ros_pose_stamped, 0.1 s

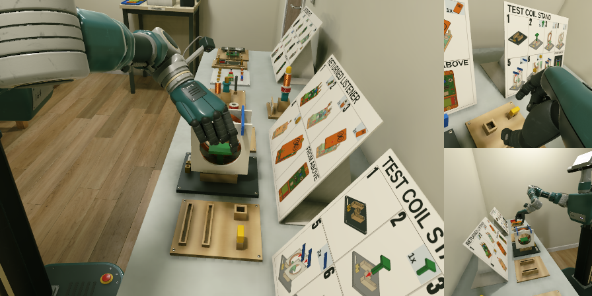R 521 -186 181, 36 -5 -93, 47 -85 23, 32, tips 15 13 125, 15 78 125, 6 44 74, -10 40 66, -22 39 60. Base. Camera 460 -763 526, 8 85 -52, 100 -7 4
pose: {position: {x: 0.5212, y: -0.1861, z: 0.1807}, orientation: {x: 0.947, y: 0.263, z: 0.170, w: 0.073}}
gripper: {position: 0.0322}
thumb: {thumb_x: 0.0150, thumb_y: 0.0134, thumb_z: 0.1245}
index: {index_x: 0.0152, index_y: 0.0776, index_z: 0.1254}
middle: {middle_x: 0.0059, middle_y: 0.0436, middle_z: 0.0742}
ring: {ring_x: -0.0098, ring_y: 0.0402, ring_z: 0.0659}
little: {little_x: -0.0215, little_y: 0.0390, little_z: 0.0596}
base: {forward: 0.0000, left: 0.0000, turn_left: 0.000}

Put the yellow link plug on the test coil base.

pose: {position: {x: 0.5335, y: -0.2305, z: 0.1504}, orientation: {x: 0.963, y: 0.152, z: 0.212, w: 0.062}}
gripper: {position: 0.0259}
thumb: {thumb_x: 0.0150, thumb_y: 0.0194, thumb_z: 0.1235}
index: {index_x: 0.0152, index_y: 0.0726, index_z: 0.1244}
middle: {middle_x: 0.0059, middle_y: 0.0436, middle_z: 0.0732}
ring: {ring_x: -0.0098, ring_y: 0.0402, ring_z: 0.0649}
little: {little_x: -0.0205, little_y: 0.0390, little_z: 0.0597}
base: {forward: 0.0000, left: -0.0001, turn_left: 0.000}
